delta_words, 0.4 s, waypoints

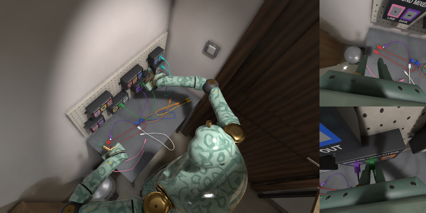R 16 1094 719, -44 82 35, 63 0 78, 14. L -176 1109 268, -37 87 33, 66 -1 75, 30. Base. Camera 2103, 10 89 45, 99 -11 0

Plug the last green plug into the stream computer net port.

R left 8 down 6 away 5 tipaway 1 tipleft 2 close 14 L left 3 down 2 away 2 tipaway 0 B500500500
